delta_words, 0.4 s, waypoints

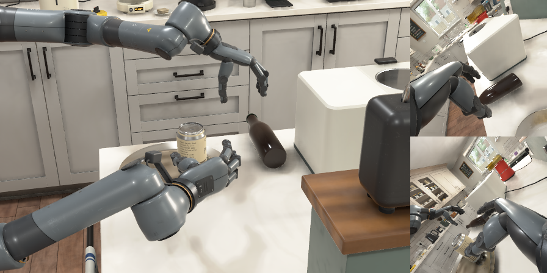R -21 537 972, -17 12 98, 98 -4 17, 86, tips 17 -5 123, 28 98 125, 6 98 124, -17 98 121. L 78 529 1252, 13 99 -4, -98 12 -17, 78, tips 17 0 124, 28 -94 125, 6 -95 125, -17 -95 121. Camera 681, -1 46 89, 100 3 0

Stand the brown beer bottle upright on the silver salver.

R right 0t500500500i500500500m500500500r500500500 L right 50 down 56 near 22 tipnear 1 tipright 4 open 1t500501500i500500500m500500500r500500500
